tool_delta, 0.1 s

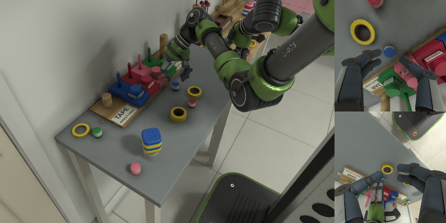R 241 539 756, -16 99 -1, 22 2 -98, 26, tips 0 -22 129, 12 21 131, -12 20 130. L 54 627 781, 0 100 0, -97 0 -22, 38, tips 0 28 146, 12 -27 146, -12 -27 146. Base. Camera 689, 2 72 69, 100 -3 0

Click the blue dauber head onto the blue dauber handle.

R500500500500500500501t500500500i500500500m500500500 L500500504500500500501t500500500i500500500m500500500
